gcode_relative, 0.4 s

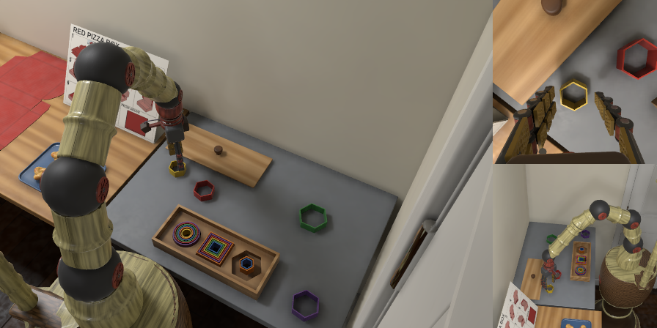R 573 88 71, -1 -1 -100, -79 -61 1, 62. Base. Camera -272 -452 1253, 59 21 -78, 34 -94 0

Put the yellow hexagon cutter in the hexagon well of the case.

G91 G1 X0.1 Y4.9 Z-26.3 A-0.1 B0.2 C-0.3 S44.3
